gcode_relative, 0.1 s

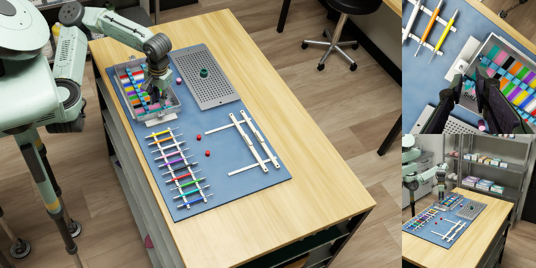R 550 10 113, 0 1 -100, -55 84 0, 20. Base. Camera 186 -983 1289, 30 54 -79, 91 -41 6

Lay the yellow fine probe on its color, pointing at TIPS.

G91 G1 X-4.2 Y-18.4 Z-5.5 A-0.2 B-0.2 C-7.7 S20.4
